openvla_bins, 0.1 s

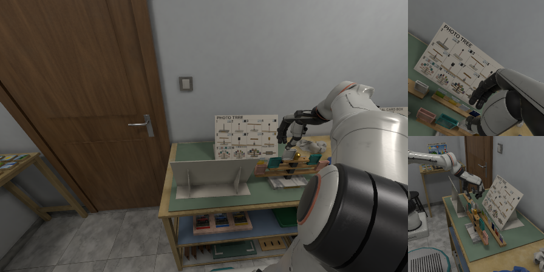R 388 34 647, -1 83 55, -2 -55 83, 26, tips 21 43 176, 34 90 178, 9 90 177, -14 57 94, -30 55 84. Base. Camera 636, 0 -85 -53

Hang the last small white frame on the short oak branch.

110 124 134 128 127 126 49 128 128 128 128 128 128 128 128 128 128 128 128 128 128 128 128 128 128
